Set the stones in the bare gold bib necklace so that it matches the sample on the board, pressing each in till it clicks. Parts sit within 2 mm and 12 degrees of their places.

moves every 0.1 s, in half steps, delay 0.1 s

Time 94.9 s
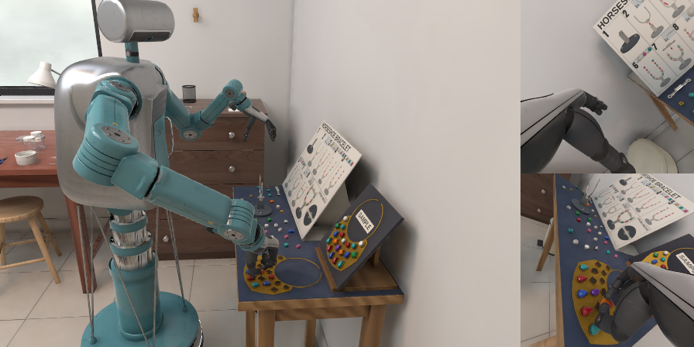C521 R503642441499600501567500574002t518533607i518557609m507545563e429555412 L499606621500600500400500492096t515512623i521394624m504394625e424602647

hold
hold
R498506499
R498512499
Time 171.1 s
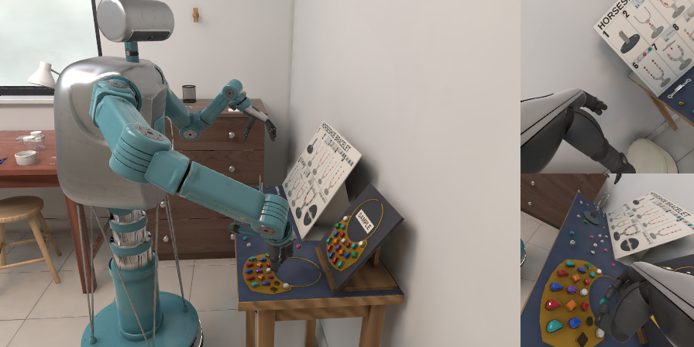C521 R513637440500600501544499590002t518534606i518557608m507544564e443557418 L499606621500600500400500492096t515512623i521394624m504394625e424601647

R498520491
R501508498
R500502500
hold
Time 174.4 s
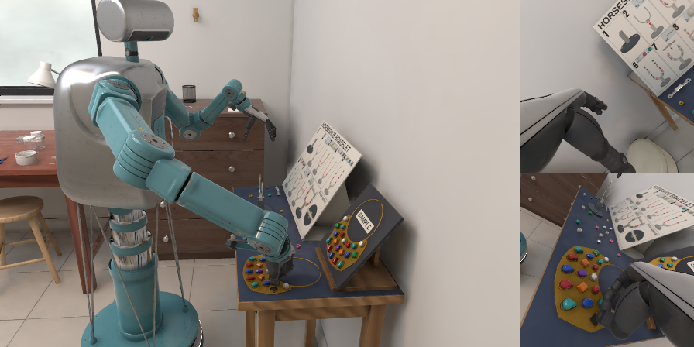C521 R513644437501600500544500590000t518539606i519552607m506544574e444561420 L499606622500600500400500492096t515512623i521394624m504394625e424601647

R495526497t500503501
R495528497
hold
hold
R496512499t500492502i498509502
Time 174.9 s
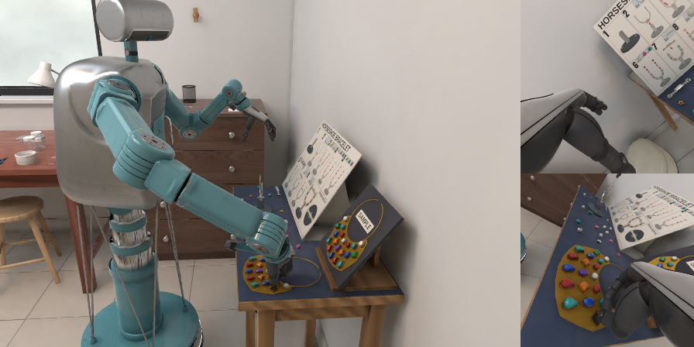C521 R512644436501600500545499589000t517540605i519553606m506544574e444561420 L499606622500600500400500492096t515512623i521394624m504394625e424601647

R500498500t500488502i498514502
R500490500t501486502i498515502
R499484502t500488501i499508500
R497474512t500498500i500500499
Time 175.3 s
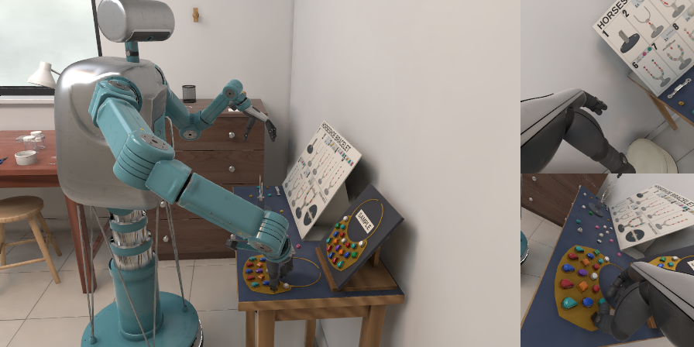C521 R513643436500600499544501590008t518531607i518564608m506544574e443561419 L499606621500600500400500492096t515512623i521394624m504394625e424601647

R496468524500502500500t500503500i501497500
R491468551499514502500t500504500i500497500e477468484
R483476578497526503500e477466484
R483484587497532503500e483470487
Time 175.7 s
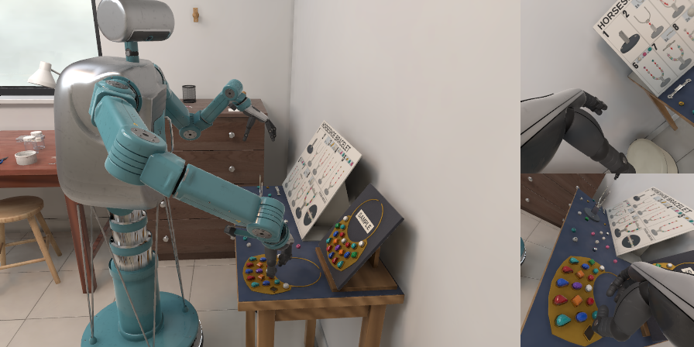C521 R511637442500600499548501588010t518530607i518564608m506544574e440556417 L499606621500600500400500492096t515512623i521394624m504394625e424601647

R485492581498534501500i500499500
R486496577498534501500
R485496573499534504500
R484498570499534504500
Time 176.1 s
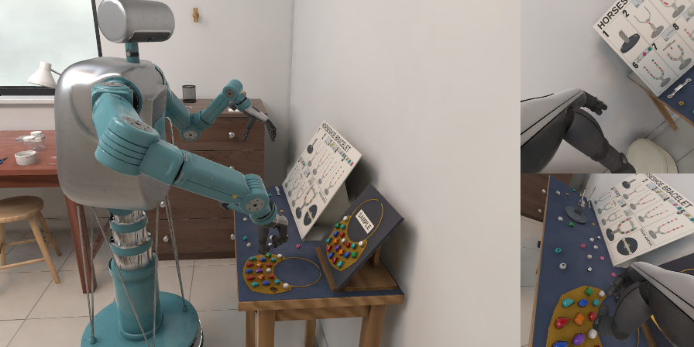C521 R508635461497600496569505572008t518531607i518564608m506544574e439551415 L499606621500600500400500492096t515512623i521394624m504394625e425602647

R486500567499536504500
R489500565499536504500e518520511
R486502577497542503500e526540519
R483502597497554505500e545554535
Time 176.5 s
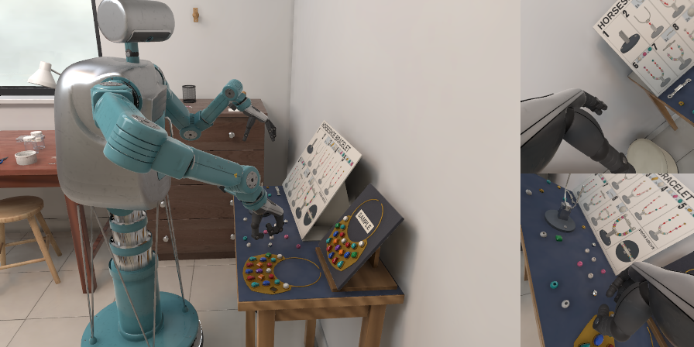C521 R505635474494600496583507555008t518531607i518564608m506544574e442552417 L499606621500600500400500492096t515512623i521394624m504394625e425602647

R482502615498562506500
R480506623498564506500
R478514621499558504500
R480526606499548504500
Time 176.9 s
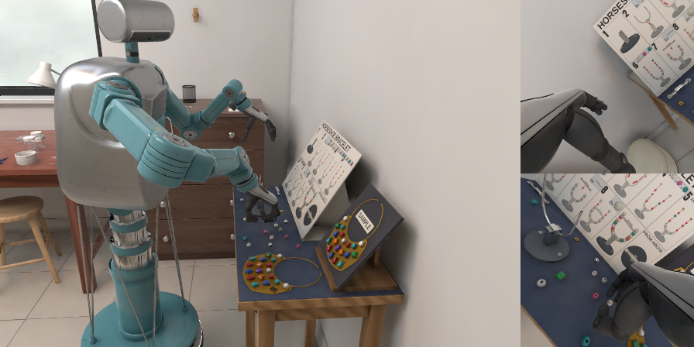C521 R501636497488599498598512516008t518531607i518564608m506544574e456564429 L499606621500600500400500492096t515512623i521394624m504394625e425602647

R485538581499534504500
R490544547499516502500e521534553
R495538519e506518524
R499522504
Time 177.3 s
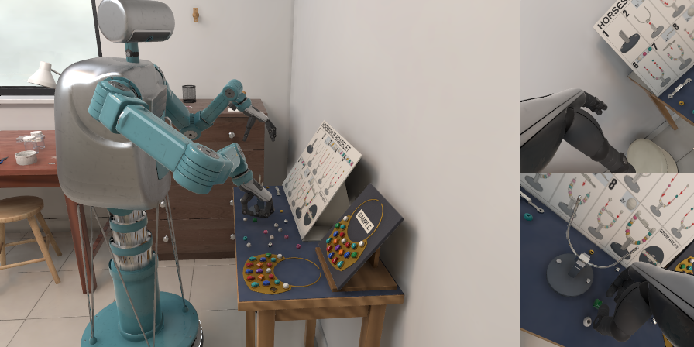C521 R497644516486599501599514491008t518531607i518564608m506544574e466575447 L499606621500600500400500492096t515512623i521394624m504394625e424601647

hold
hold
hold
R498500499t500504500i501495500
R498502499501500498500
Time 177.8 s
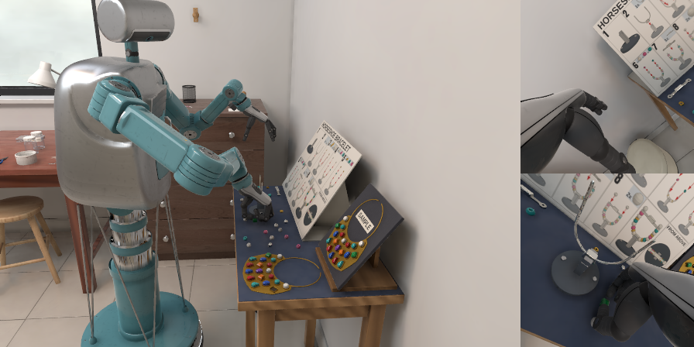C521 R497645516486599501599514491008t518531607i518564608m506544574e466576447 L499606621500600500400500492096t515512623i521394624m504394625e424601647

Rt500504500i501495500
Ri500495500
Ri500497500
Rt500499498i500498498m500500499
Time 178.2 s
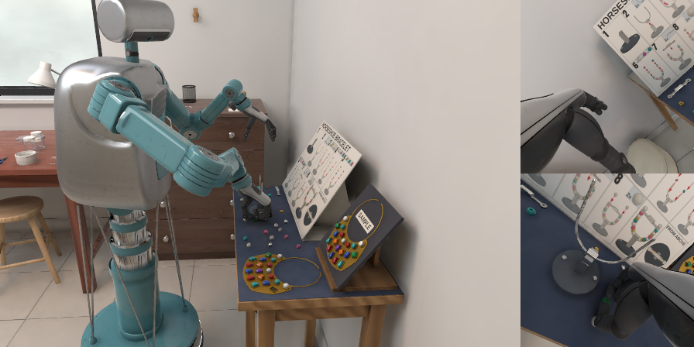C521 R497646516487599501599514491002t518534607i518558609m506544574e466576447 L499606621500600500400500492096t515512623i521394624m504394625e424601647

Rt500502497i501496497m500500497
R500498500t500504497i501495497
R501482496m500500497
R504464486500504500500t501506498i501494498m500500497
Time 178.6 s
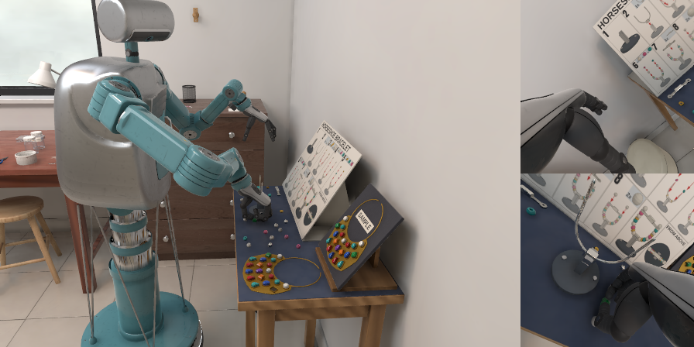C521 R497646516486599501599514491002t518533606i519558608m506544572e466576447 L499606621500600500400500492096t515512623i521394624m504394625e424601647

R506458460500520500500t500506498i501494497m500500497
R510460432500538500500m500500497
R511470412500556500500t500506497i501494497m500500497e478478457
R512482406500566500500e477482461
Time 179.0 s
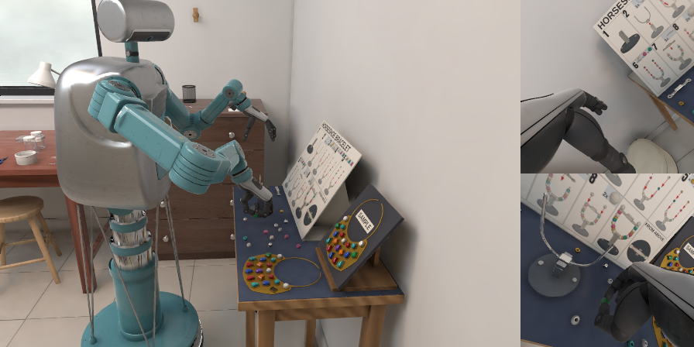C521 R498638508487599503596513477002t518534607i519557608m506544569e464572441 L499606621500600500400500492096t515512623i521394624m504394625e424601647

R514490408500570500500m500500497e479490470
R510496414499572502500
R509498418499570502500m500500497
R510500422498570499500
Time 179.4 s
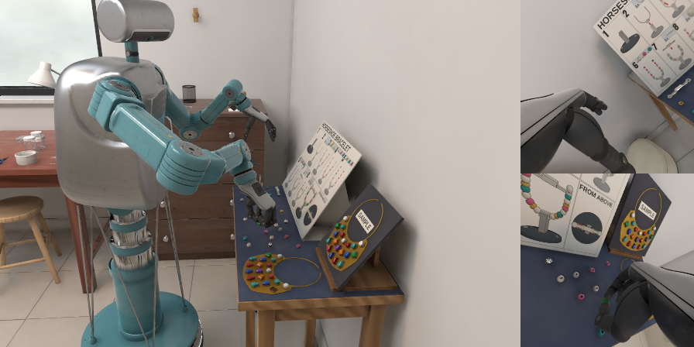C521 R501635488490599510573514433002t518534606i519557608m506544565e459570434 L499606621500600500400500492096t515512623i521394624m504394625e424602647

R510502424498570499500
R510500424500570500500e490496489
R510500424500572500500e492492490
R510500422498572499500
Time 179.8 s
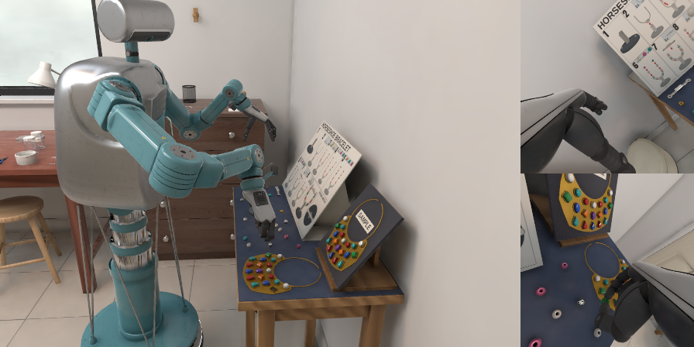C521 R503635472496599514530514406002t518534606i519557608m506544563e456570431 L499606621500600500400500492096t515512623i521394624m504394625e424602647

R510500422498570501500
R509502418499570502500
R511504412500570500500
R512506406498568499500
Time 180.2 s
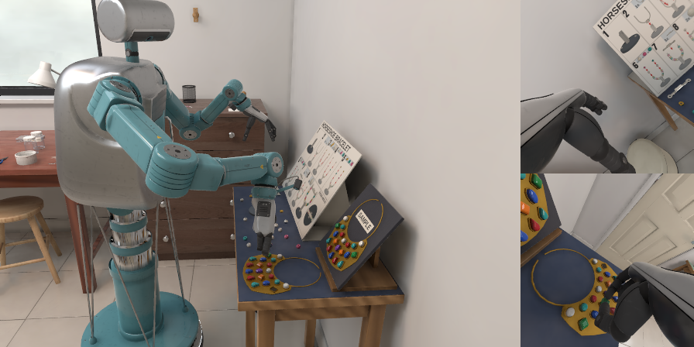C521 R505635455503599514478514403002t518534606i519557608m506544563e454569430 L499606621500600500400500492096t515512623i521394624m504394625e424601647

R512512406498560499500
R512518414500548500500
R508526440500528500500
R505530466
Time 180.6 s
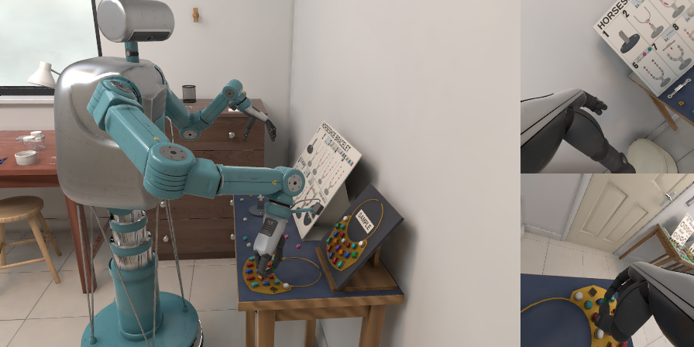C521 R508637435508599511438514422002t518534606i519557608m506544563e453569429 L499606621500600500400500492096t515512623i521394624m504394625e424601647

R502522486e503500503
hold
hold
hold
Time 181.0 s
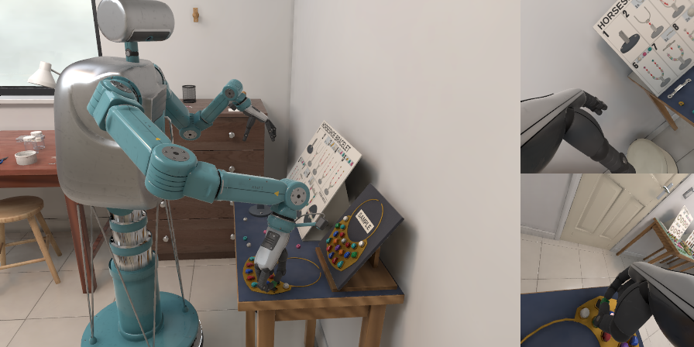C521 R508642431509599511435514425002t518534606i519557608m506544563e454570430 L499606621500600500400500492096t515512623i521394624m504394625e424601647

R502506501498504499500
R502514501498510499500
R502514501
R500510500
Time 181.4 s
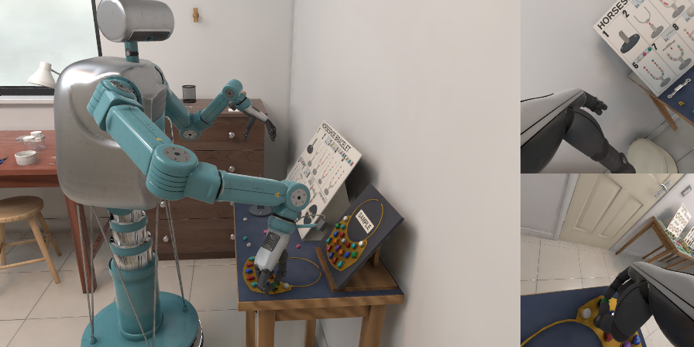C521 R509643431509599509432513428002t518534606i519557608m506544563e455571431 L499606621500600500400500492096t515512623i521394624m504394625e424601647

R500508500
R500506500
R500504500
hold
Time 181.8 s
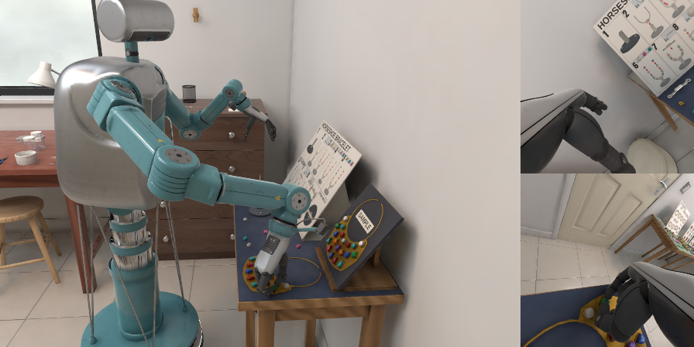C521 R509645431509599509432513428002t518534606i519557608m506544563e455572431 L499606621500600500400500492096t515512623i521394624m504394625e424601647

hold
R500502500t500503499i500497498
R500498500t499500500i500499500
R500492500t500499500i500501500
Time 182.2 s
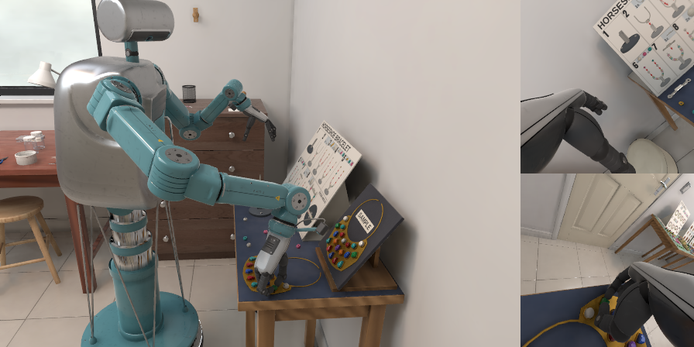C521 R509645431510599509432513428002t518534607i519557608m506544563e455572431 L499606621500600500400500492096t515512623i521394624m504394625e424601647

R500486500t500498500i500502500
R500488500t500497500i500503500
Rt500499500i499503500m500499504
Rt500501500m500500506
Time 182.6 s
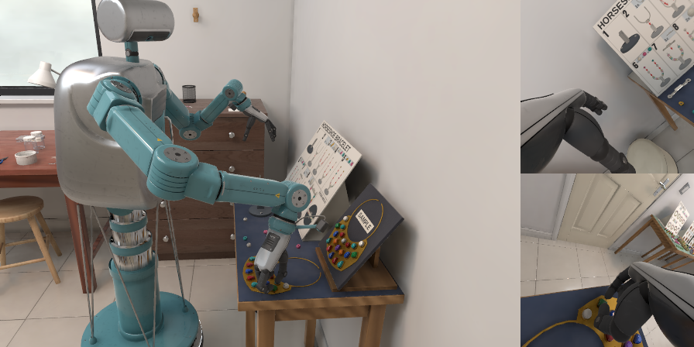C521 R509643431509599509432513428006t518531607i519560608m506544563e454571431 L499606621500600500400500492096t515512623i521394624m504394625e424601647

Rm500500506
R500500500499500502500t500503500i500496500m500500508
R501502504491500510500t500505500i501494500
R502502507483500518500
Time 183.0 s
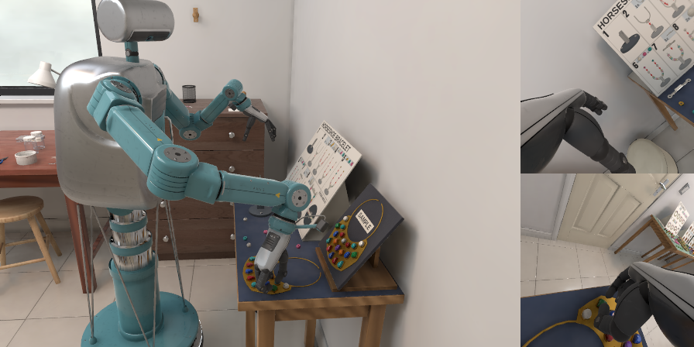C521 R509643431509599509432513428004t518533607i518561608m506543570e455571431 L499606621500600500400500492096t515512623i521394624m504394625e424601647

R501500504484500514500i501494500
R499502502i501494499
R498508499t500501499
R498512499t500502499
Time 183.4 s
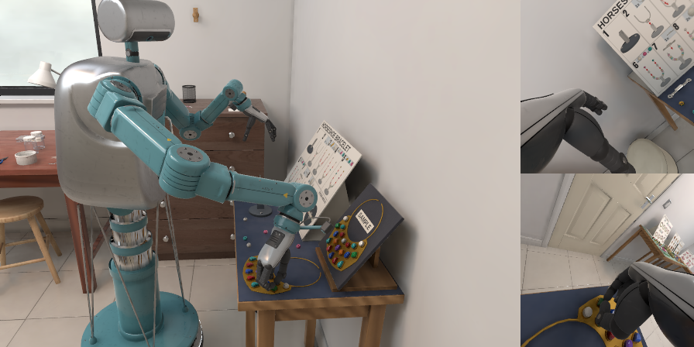C521 R509643431500600500432500427000t518537607i519553608m506543574e459572436 L499606621500600500400500492096t515512623i521394624m504394625e424601647

R500516500t500504500i500499500
R499520502
R498524501
R498528501
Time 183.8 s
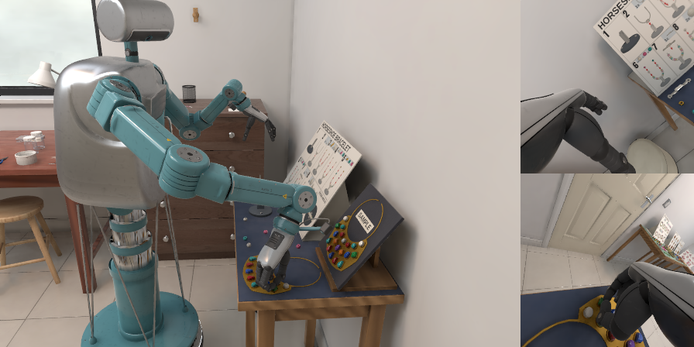C521 R509644431501600500431500427000t517538606i519552607m506543574e459573437 L499606622500600500400500492096t515512623i521394624m504394625e424601647

hold
R498528499
hold
hold
R498512499t501496501i499507501
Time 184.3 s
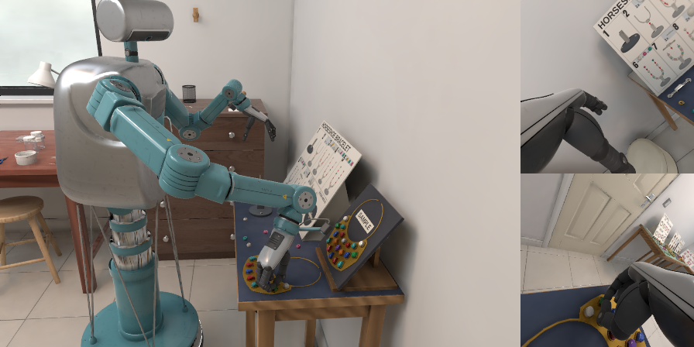C521 R509644431501600499431500427000t517539605i519553607m506543574e459573437 L499606622500600500400500492096t515512623i521394624m504394625e424601647

R498500499t501490501i498514501
R500494500t500485500i497522501
R500490500t499483502
R500486500t499492501i499506500
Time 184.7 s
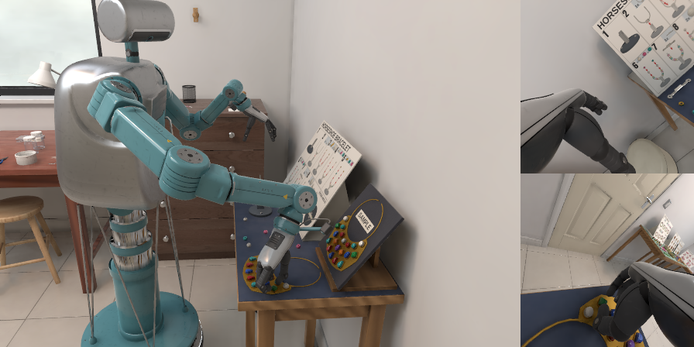C521 R509643431500600500432500427017t518525606i517571608m506543574e459573436 L499606621500600500400500492096t515512623i521394624m504394625e424601647

R500484500t499498500i500498500
R495474503t500502499
R490460508
R484436514t500501500
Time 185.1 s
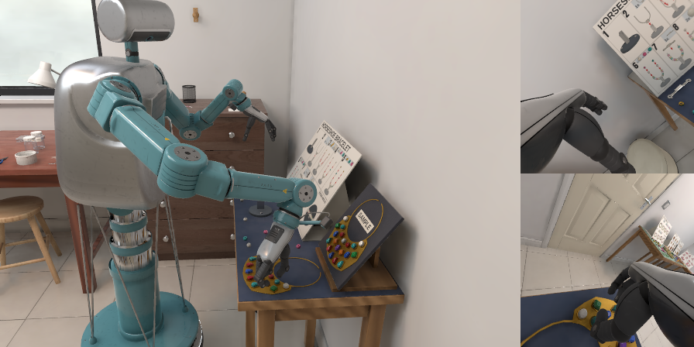C521 R508639432500600500432500427018t517523606i517570608m506543574e458571435 L499606621500600500400500492096t515512623i521394624m504394625e424601647

R478418519e488452468
R474410522e492426467
R472412521e495414472
R476428519e496428482
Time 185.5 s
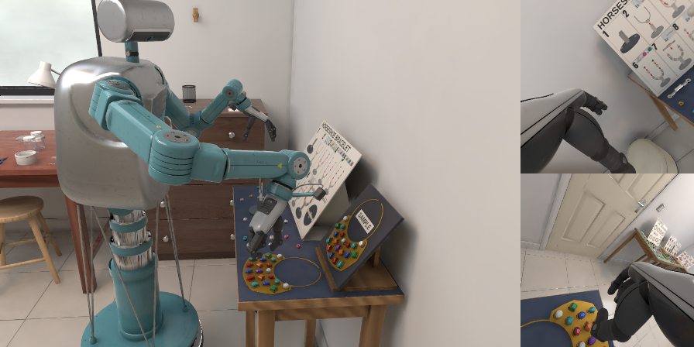C521 R503621436501600500432501427017t517524606i517570608m506543574e456562429 L499606621500600500400500492096t515512623i521394624m504394625e424601647

R482450512e498448491
R492474506e497472495
R498492501
hold
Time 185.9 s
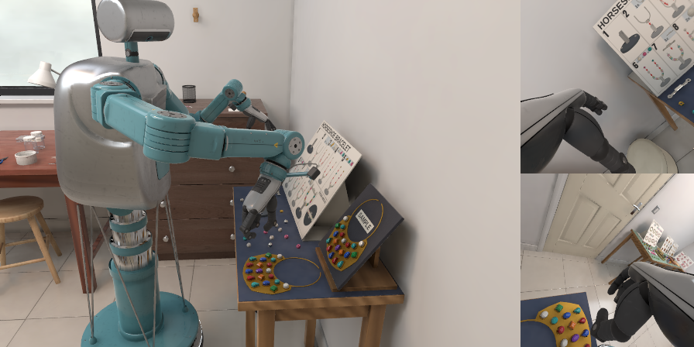C521 R500612438501600500432500427017t517524606i517570608m506543574e455550426 L499606621500600500400500492096t515512623i521394624m504394625e424601647

hold
hold
hold
hold
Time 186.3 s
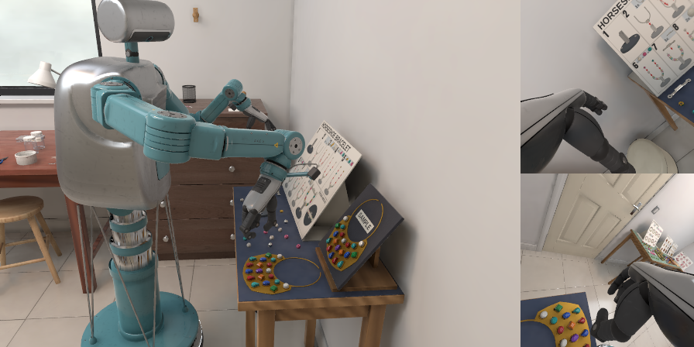C521 R500612438500600500431500427017t517524606i517570608m506543574e455550426 L499606621500600500400500492096t515512623i521394624m504394625e424602647

hold
hold
hold
hold
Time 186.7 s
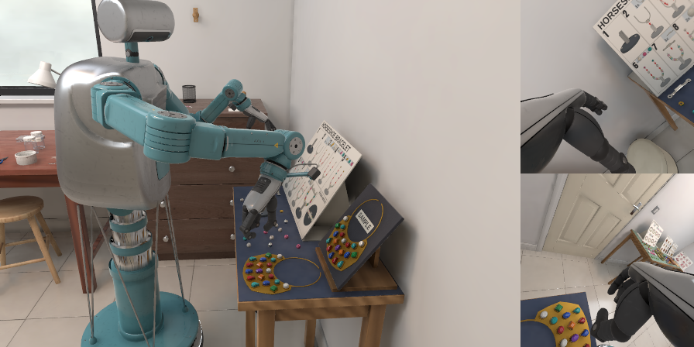C521 R500612438500600500432500427017t517524606i517570608m506543574e455550426 L499606621500600500400500492096t515512623i521394624m504394625e424602647

done
